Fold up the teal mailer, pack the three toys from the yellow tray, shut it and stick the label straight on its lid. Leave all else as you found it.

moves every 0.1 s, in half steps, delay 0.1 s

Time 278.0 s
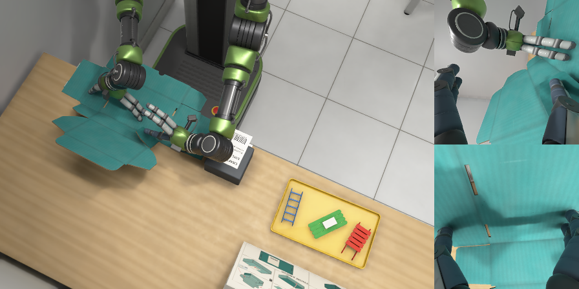C571 R426868412495599487589498455126t500403631i512594633m488594634e440803497 L455838386412491546488599497126t500583641i512417641m488417641e529799440

Rt500500501i500498501
Rt500504503i500496503m500496502 Lt500500499
Rt500509506i500493505m500493505 Lt500501499
Rt500515509i500488507m500489507
Rt500518510i500485508m500488507
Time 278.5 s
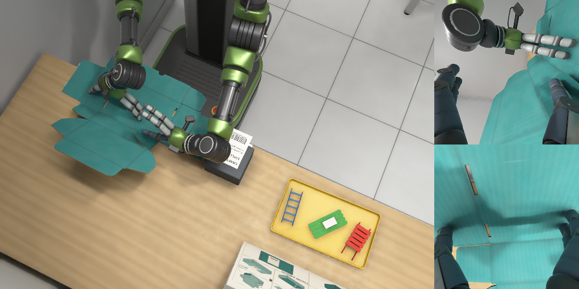C571 R426868412495599487589499455126t500404632i512594633m488591636e440803497 L454838386412491546488599496126t500583641i512417641m488417641e528799440

Rt500513507i500490506m500493504 L519494496498500498500t500493504i500509505m500509505
Rt500509506i500493505m500496502 L554484491497498494500t500489505i500512505m500512505
Rt500506504i500495503m500499500 L582482487494496485500i500512504m500512504
Rt500505504i500496503m500500499 L590488490489492474500t500496501i500502500m500502500
Rt500504502i500497502m500501499 L587500499488490470500t500489504i500509503m500509503
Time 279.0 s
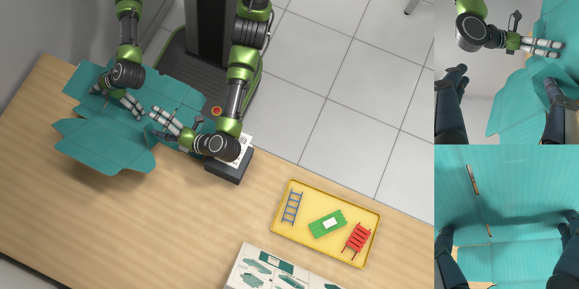C571 R426868412495599487589499455126t500405632i512594633m488591636e440803497 L466836384410500544496600493126t500573645i512429646m488429646e532801443

Rt500503502 L585506515490486470500t500477505i500518504m500518504
Rt500503502i500498502m500502500 L588510536495484479500t500497500i500504501m500504501
Rt500502501i500498501m500502499 L591514558500480488500t500496500i500504501m500504501
Ri500498501 L595516577504478499500t500511497i500492498m500492498
L595516587506478503500i500495498m500495498
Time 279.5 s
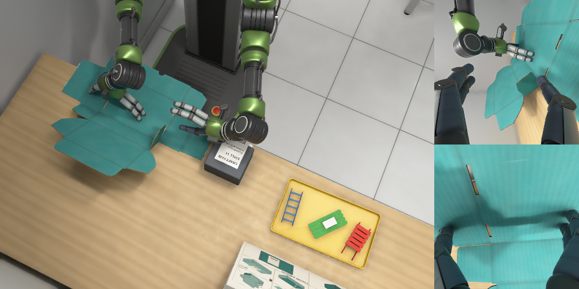C571 R426868412495599487589499455126t500405632i512595633m488593635e440803497 L485839392406515531512599490110t500563648i512436648m488436648e538806462

Rt500501501 L593520589507480507500t500506498
Ri500499501 L586526580508482513500
L576540566510488519500
L564552551511492526500
Rt500503502i500498501m500499500 L554566535512498532500
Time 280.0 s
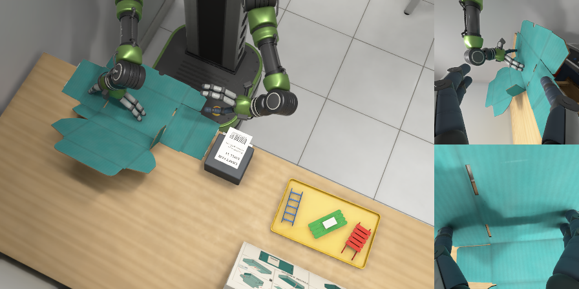C571 R426868412495599487589499455126t500404631i512595633m488593634e440803497 L504846408402503520502600498120t500569646i512432646m488432646e538807478

Rt500504503i500497502m500499501 L545578524511504538500
L527574522511506540500
L499560526510506534500
Rt500503502i500498501 L465538538507506525500
Rt500504503i500498502 L433518550504506517500
